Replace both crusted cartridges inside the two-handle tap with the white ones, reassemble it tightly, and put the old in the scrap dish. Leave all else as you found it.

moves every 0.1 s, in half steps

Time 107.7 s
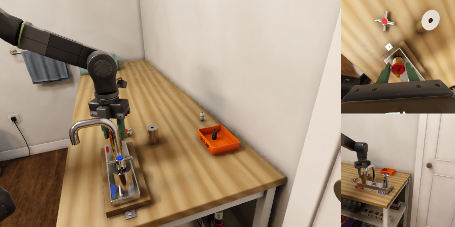C527 R449595395500600500597500477043e374483383

R500500500500406500500
R497500500500390500500
R497498500500388500500
R497498500502386499500
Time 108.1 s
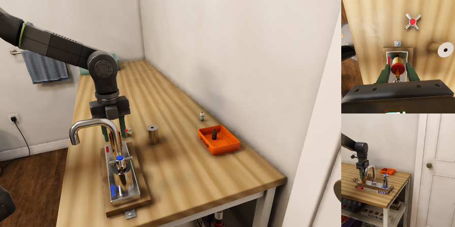C527 R449595395499600500586501551043e374483383

R497498500502388499500
R497498500500388500500
R497498500500388500500
R497498500500388500500
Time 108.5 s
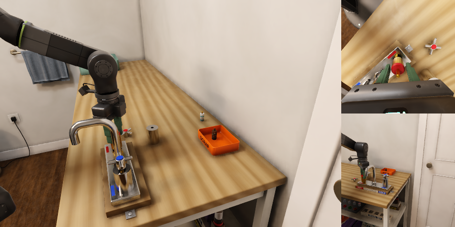C527 R449595395499600500519500598043e374483383

R497498500502388499500
R497498500502388499500
R497498500499388498500
R497498500499386498500
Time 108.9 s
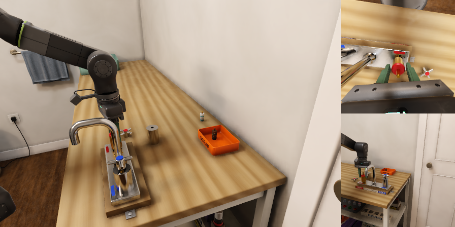C527 R449595395500600500439500579043e374483383

R498498501500386500500
R499498498500388500500
R497500500500388500500
R497500500502388499500
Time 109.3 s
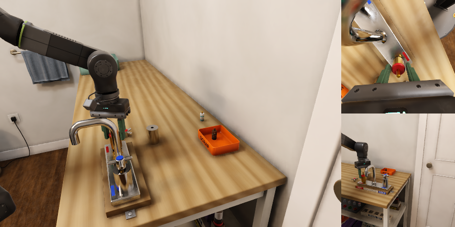C527 R449595395499600500400499506043e374483383

R497498500502388499500
R497498500500388500500
R497498500500388500500
R498498501502388499500
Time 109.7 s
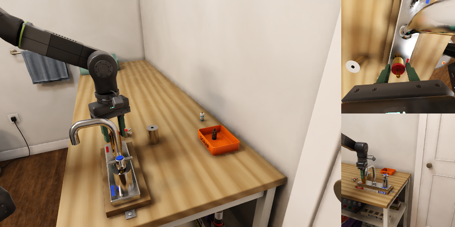C527 R449595395499600500429499429043e374483383

R497498500502392499500
R497498500499418498500
R499498498499450498460
R497498500500478500460
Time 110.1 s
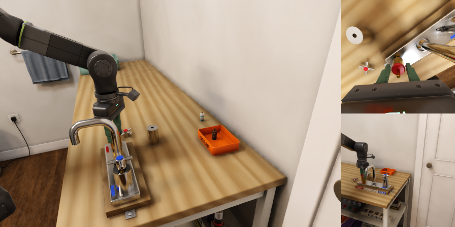C527 R449595395500600500483500401043e374483383

R497498500500494500460
R497498500500500500466
hold
hold
R497498500500546500500
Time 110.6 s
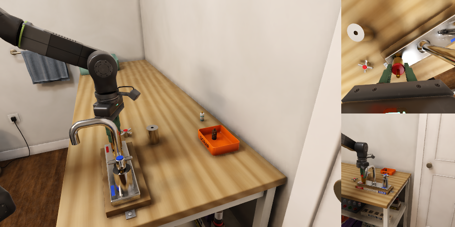C527 R449595395499600500486500401034e374483383

R497500500500592500500
R497500500500610500500
R497500500500610500500
R497500500500610500500
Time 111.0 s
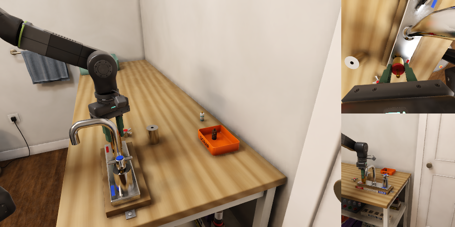C527 R449595395500600500422500437034e374483383

R498500501500612500500
R498500501500612500500
R498500501500610500500
R498500501500610500500
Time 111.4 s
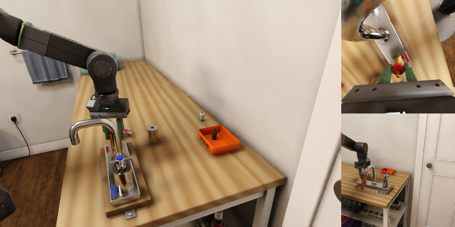C527 R449595395500600500401500516034e374483383

R498500501500610500500
R498500501500612500500
R498500501500612500500
R498500501500610500500
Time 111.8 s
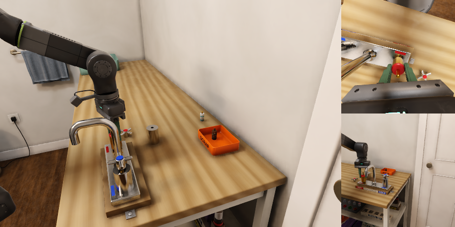C527 R449595395500600500446500584034e374483383

R500500500501610502500
R500500500501612502500
R500500500500612500500
R500500500500610500500
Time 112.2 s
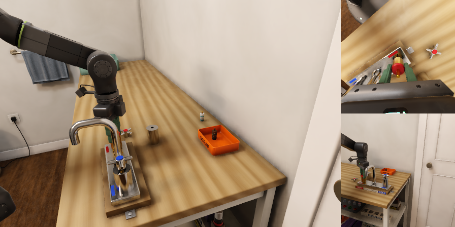C527 R449595395500600500526500596034e374483383

R500500500500610500500
R500500500500610500500
R499500498500612500500
R499500498500612500500
